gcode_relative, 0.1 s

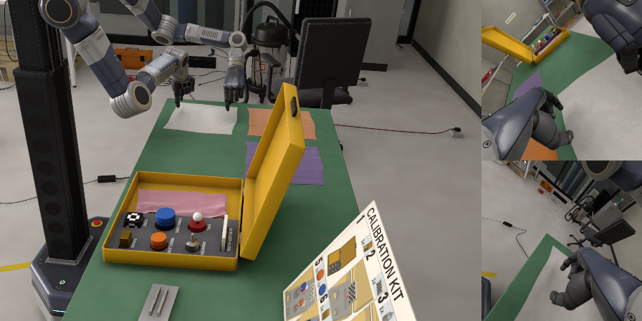R 297 211 63, 0 3 -100, -1 100 3, 29, tips 15 16 124, 15 77 125, 7 44 74, -10 40 66, -22 39 59. L 485 213 65, 0 -2 -100, -1 100 -2, 29, tips 15 -16 124, 15 -77 125, 6 -43 74, -10 -40 66, -22 -39 59. Base. Camera 644 -1418 771, -5 86 -50, 99 9 6

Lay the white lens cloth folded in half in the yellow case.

T1 G91 G1 X0.3 Y1.2 Z-9.8 A0.0 B0.0 C0.0 S29.5
T2 G91 G1 X0.4 Y0.9 Z-9.0 A0.0 B0.0 C0.0 S29.2
